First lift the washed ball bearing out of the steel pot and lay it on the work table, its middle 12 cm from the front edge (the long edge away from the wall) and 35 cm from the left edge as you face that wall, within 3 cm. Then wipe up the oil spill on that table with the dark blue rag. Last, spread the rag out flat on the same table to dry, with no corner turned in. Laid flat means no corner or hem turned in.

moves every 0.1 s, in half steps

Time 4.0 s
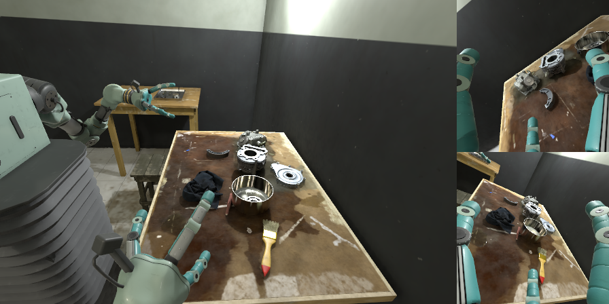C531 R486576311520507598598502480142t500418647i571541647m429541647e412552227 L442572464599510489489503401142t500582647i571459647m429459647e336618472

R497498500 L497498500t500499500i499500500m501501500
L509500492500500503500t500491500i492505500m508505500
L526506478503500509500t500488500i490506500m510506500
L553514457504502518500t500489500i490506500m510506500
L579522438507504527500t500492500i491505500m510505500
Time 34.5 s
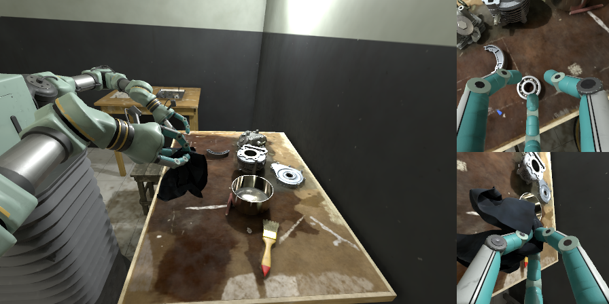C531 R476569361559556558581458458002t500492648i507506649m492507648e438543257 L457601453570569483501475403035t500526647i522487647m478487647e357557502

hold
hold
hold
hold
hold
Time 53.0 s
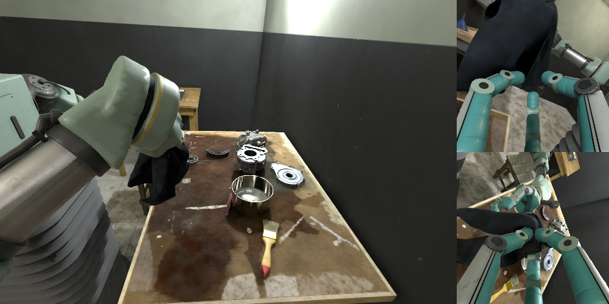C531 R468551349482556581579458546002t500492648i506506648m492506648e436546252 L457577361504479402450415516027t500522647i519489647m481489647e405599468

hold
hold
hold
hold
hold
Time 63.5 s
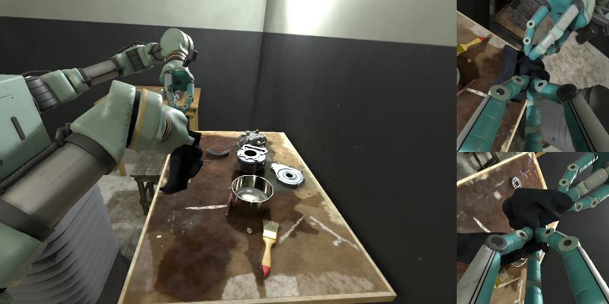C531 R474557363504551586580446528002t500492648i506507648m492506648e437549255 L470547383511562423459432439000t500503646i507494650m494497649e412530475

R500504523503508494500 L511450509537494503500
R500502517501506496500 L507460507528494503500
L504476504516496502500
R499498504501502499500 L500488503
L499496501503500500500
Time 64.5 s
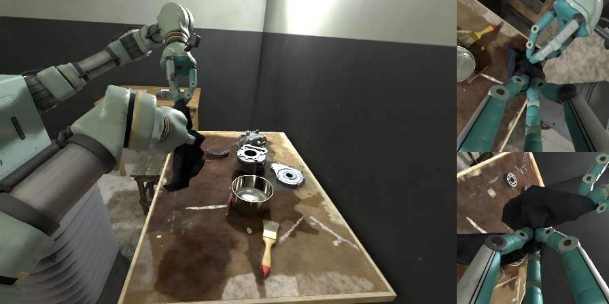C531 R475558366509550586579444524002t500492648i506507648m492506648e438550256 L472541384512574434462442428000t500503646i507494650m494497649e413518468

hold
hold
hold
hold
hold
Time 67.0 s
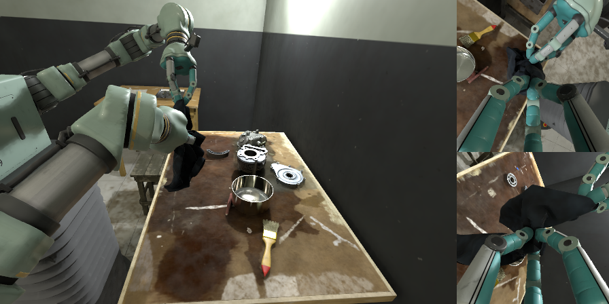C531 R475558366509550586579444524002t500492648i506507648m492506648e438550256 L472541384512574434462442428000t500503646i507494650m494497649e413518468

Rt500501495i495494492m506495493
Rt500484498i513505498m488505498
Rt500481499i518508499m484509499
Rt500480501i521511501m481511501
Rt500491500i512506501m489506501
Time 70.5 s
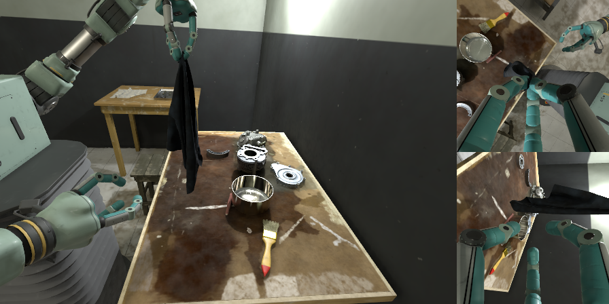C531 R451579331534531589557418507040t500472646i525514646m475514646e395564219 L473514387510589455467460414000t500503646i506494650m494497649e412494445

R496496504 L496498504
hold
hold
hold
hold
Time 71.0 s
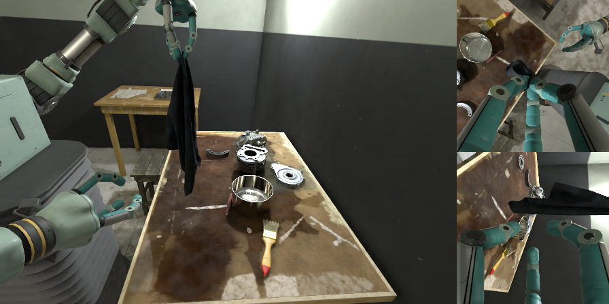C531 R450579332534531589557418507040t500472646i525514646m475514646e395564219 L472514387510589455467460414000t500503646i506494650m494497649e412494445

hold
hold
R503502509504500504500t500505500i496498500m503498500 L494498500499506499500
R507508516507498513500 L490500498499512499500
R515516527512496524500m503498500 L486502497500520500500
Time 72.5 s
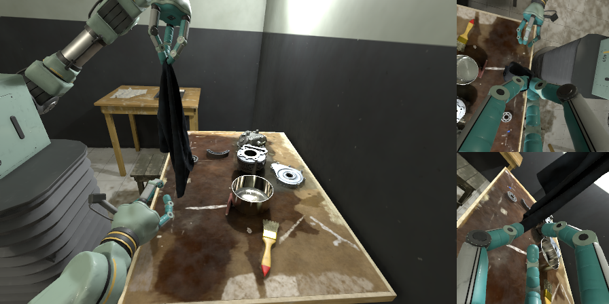C531 R463592349510512599594467494029t500477647i520511646m480511646e411587236 L464516383487588455430459441000t500502646i506493650m493497649e416494440

R525528540521496539500e520568558 L479504493500530500500
R525528540522496540500e514574564 L479504493500532500500
R526528539522496537500e510576568 L479504493500532500500
R521522533518496533500e507562562 L483502494500526500500
R515518524514496526500 L487502496500520500500
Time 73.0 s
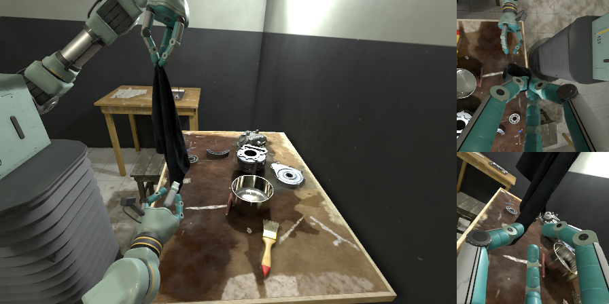C531 R468598357505499600600495495029t500477647i520511646m480511646e414601248 L461517381477588459419459457000t500502645i506493650m493497649e417494437

R507508516508498514500 L490500498
hold
hold
hold
hold
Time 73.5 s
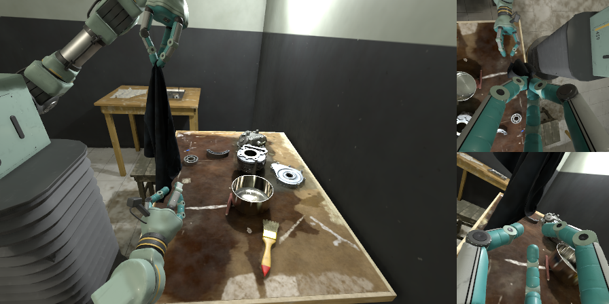C531 R469599358505496600600500495029t500477647i520511646m480511646e414605252 L460517381476588460418459460000t500502645i506493650m493497649e417494436

hold
hold
hold
hold
hold
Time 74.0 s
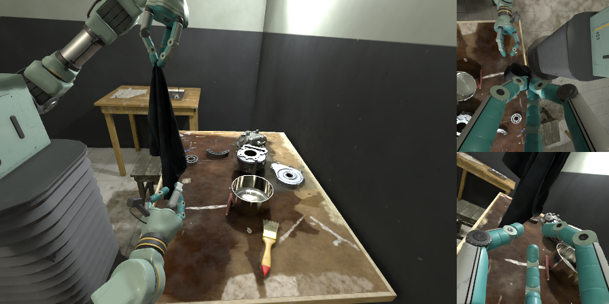C531 R469599358505496600600500495029t500477647i520511646m480511646e414605252 L460517381476588460418459460000t500502645i506493650m493497649e417494436

hold
hold
hold
hold
hold
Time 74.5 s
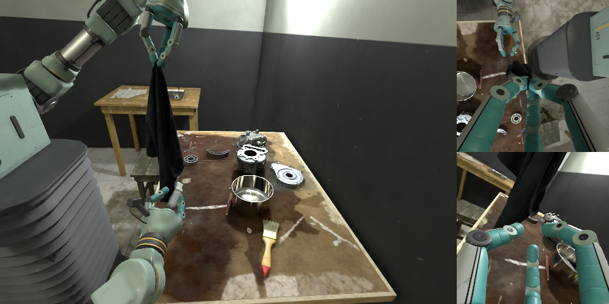C531 R469599358505496600600500495029t500477647i520511646m480511646e414605252 L460517381476588460418459460000t500502645i506493650m493497649e417494436

hold
hold
hold
hold
hold
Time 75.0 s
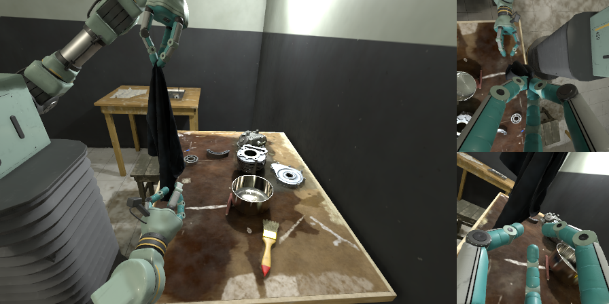C531 R469599358505496600600500495029t500477647i520511646m480511646e414605252 L460517381476588460418459460000t500502645i506493650m493497649e417494436

hold
hold
hold
hold
hold
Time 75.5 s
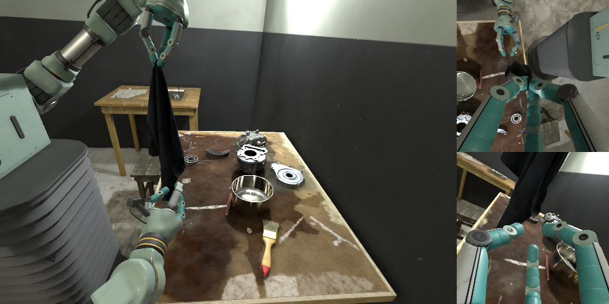C531 R469599358505496600600500495029t500477647i520511646m480511646e414605252 L460517381476588460418459460000t500502645i506493650m493497649e417494436

hold
hold
hold
hold
hold
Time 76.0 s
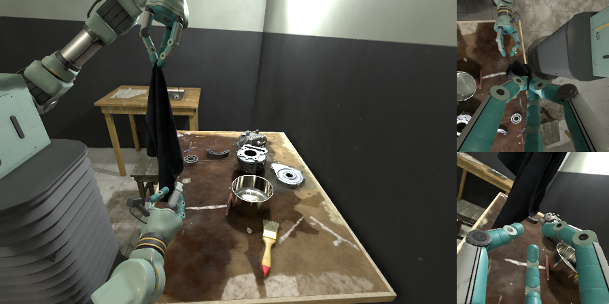C531 R469599358505496600600500495029t500477647i520511646m480511646e414605252 L460517381476588460418459460000t500502645i506493650m493497649e417494436

hold
hold
hold
hold
hold
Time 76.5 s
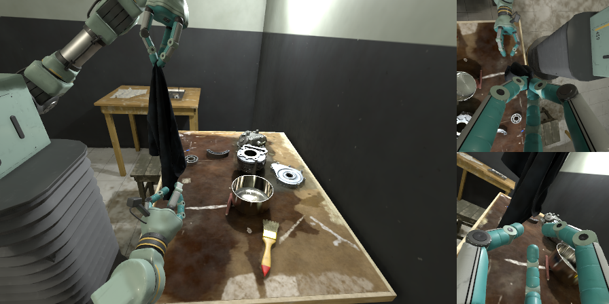C531 R469599358505496600600500495029t500477647i520511646m480511646e414605252 L460517381476588460418459460000t500502645i506493650m493497649e417494436

hold
hold
hold
hold
hold
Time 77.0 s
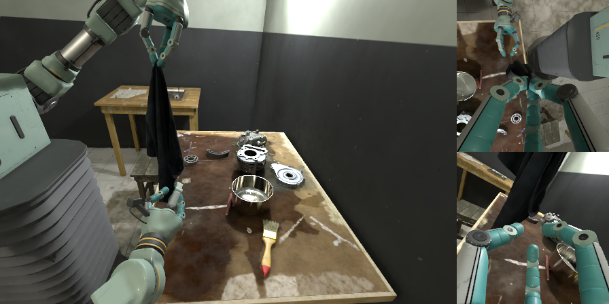C531 R469599358505496600600500495029t500477647i520511646m480511646e414605252 L460517381476588460418459460000t500502645i506493650m493497649e417494436

hold
hold
hold
hold
hold
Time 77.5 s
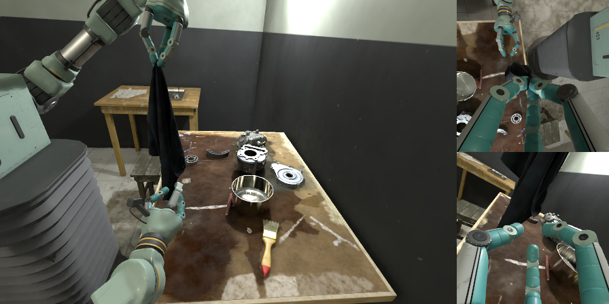C531 R469599358505496600600500495029t500477647i520511646m480511646e414605252 L460517381476588460418459460000t500502645i506493650m493497649e417494436

hold
hold
hold
hold
hold
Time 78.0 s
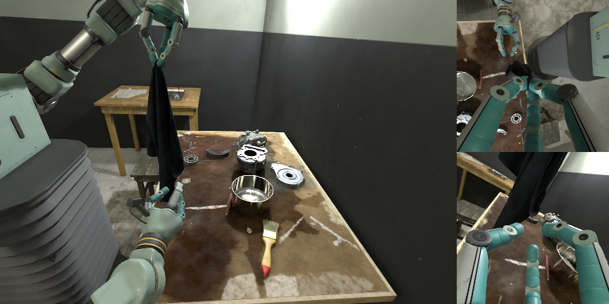C531 R469599358505496600600500495029t500477647i520511646m480511646e414605252 L460517381476588460418459460000t500502645i506493650m493497649e417494436

hold
hold
hold
hold
hold
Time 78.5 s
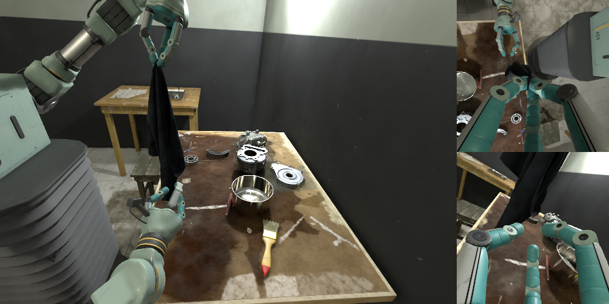C531 R469599358505496600600500495029t500477647i520511646m480511646e414605252 L460517381476588460418459460000t500502645i506493650m493497649e417494436

hold
hold
hold
hold
hold
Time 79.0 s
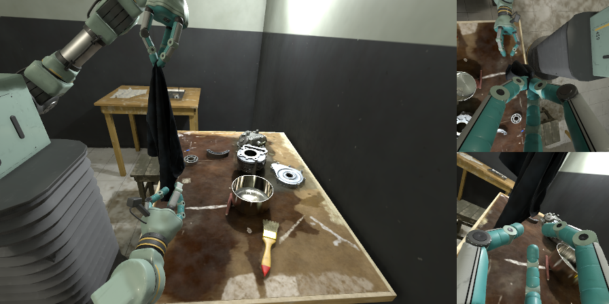C531 R469599358505496600600500495029t500477647i520511646m480511646e414605252 L460517381476588460418459460000t500502645i506493650m493497649e417494436

hold
hold
hold
hold
hold
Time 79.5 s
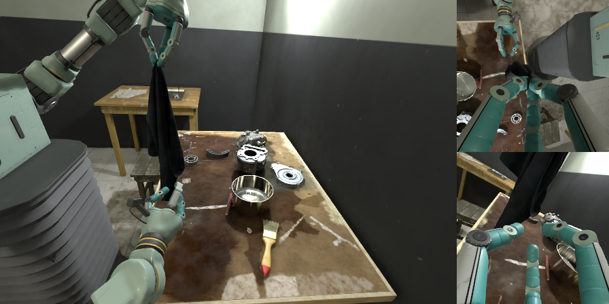C531 R469599358505496600600500495029t500477647i520511646m480511646e414605252 L460517381476588460418459460000t500502645i506493650m493497649e417494436

hold
hold
hold
hold
hold
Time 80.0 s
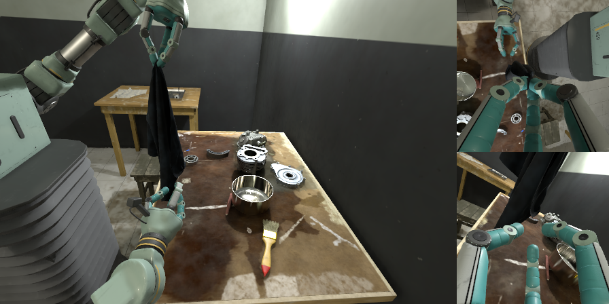C531 R469599358505496600600500495029t500477647i520511646m480511646e414605252 L460517381476588460418459460000t500502645i506493650m493497649e417494436

hold
hold
hold
hold
hold
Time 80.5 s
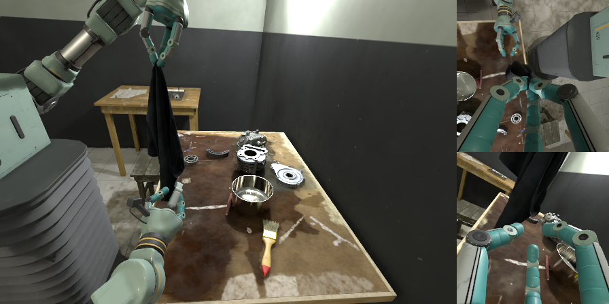C531 R469599358505496600600500495029t500477647i520511646m480511646e414605252 L460517381476588460418459460000t500502645i506493650m493497649e417494436

hold
hold
hold
hold
hold
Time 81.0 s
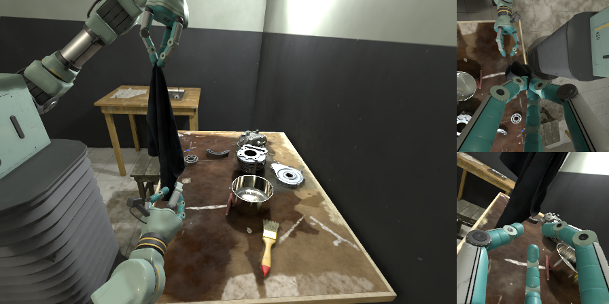C531 R469599358505496600600500495029t500477647i520511646m480511646e414605252 L460517381476588460418459460000t500502645i506493650m493497649e417494436

hold
hold
hold
hold
hold
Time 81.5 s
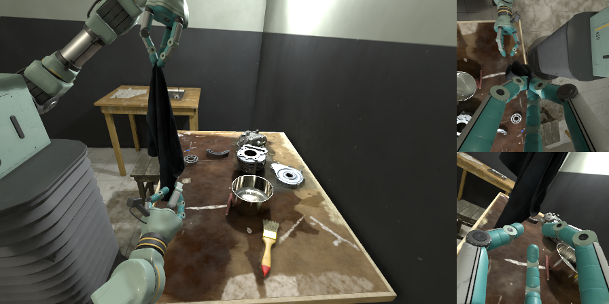C531 R469599358505496600600500495029t500477647i520511646m480511646e414605252 L460517381476588460418459460000t500502645i506493650m493497649e417494436

hold
hold
hold
R500496506500498494500
R504494510497494486500e511512526
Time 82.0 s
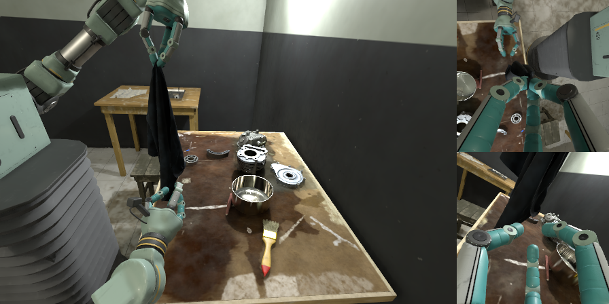C531 R469599358505496600600498495029t500477647i520511646m480511646e414605252 L460517381476588460418459460000t500502645i506493650m493497649e417494436

R508492520498490475500e519518543
R511492526496488465500
R512492530496486459500
R515492530496484456500
R514490531496484456500
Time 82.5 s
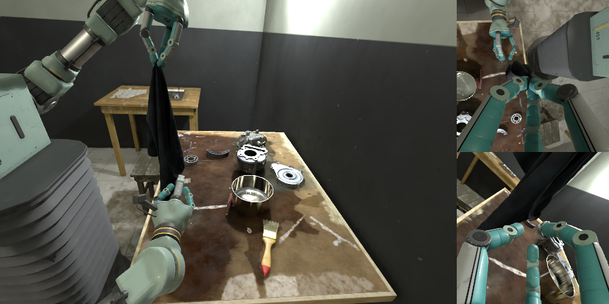C531 R472598364494499600596472506029t500477647i520511646m480511646e419607261 L460517381476588460418459460000t500502645i506493650m493497649e417494436

R514490531496486459500
R509490533496488462500
R507492533496490470500
R501492535498494480500
R497490534499496490500
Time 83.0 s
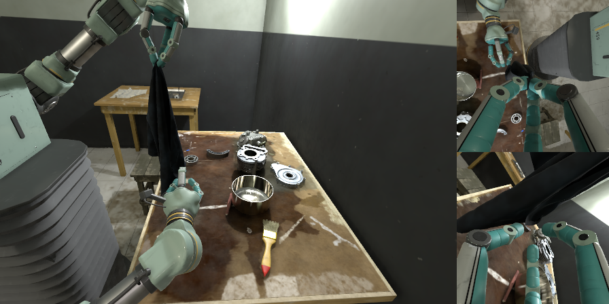C531 R474596371486503599586451514029t500477647i520511646m480511646e426605270 L460517381476588460418459460000t500502645i506493650m493497649e417494436

R495484530
R493480524
R494478517
R496480510
hold
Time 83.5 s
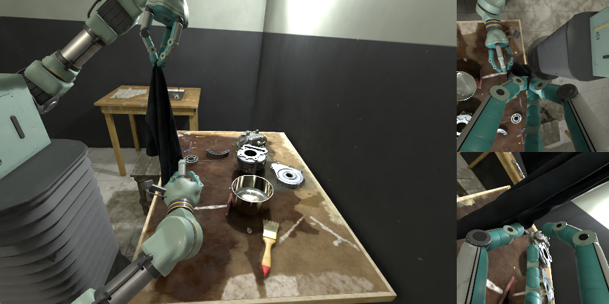C531 R473593375486504599585450514029t500477647i520511646m480511646e428604272 L460517381476588460418459460000t500502645i506493650m493497649e417494436

hold
hold
hold
hold
hold
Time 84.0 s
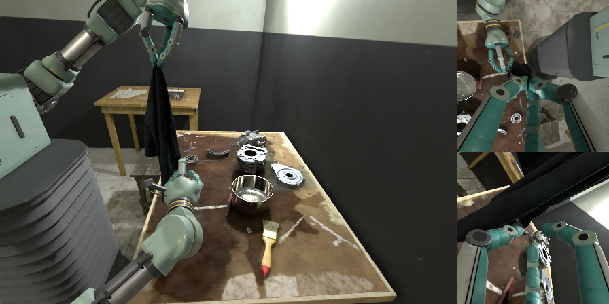C531 R473593375486504599585450514029t500477647i520511646m480511646e428604272 L460517381476588460418459460000t500502645i506493650m493497649e417494436

hold
R499498499
hold
hold
hold
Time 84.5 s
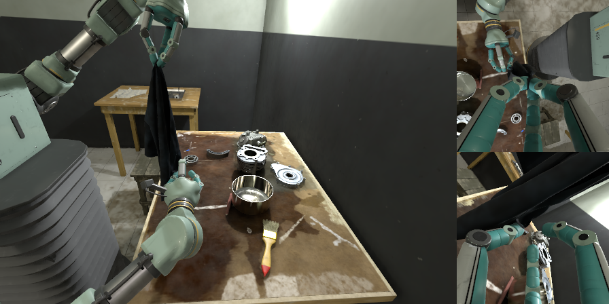C531 R473593375486504599585450514029t500477647i520511646m480511646e428604272 L460517381476588460418459460000t500502645i506493650m493497649e417494436

hold
hold
hold
hold
hold
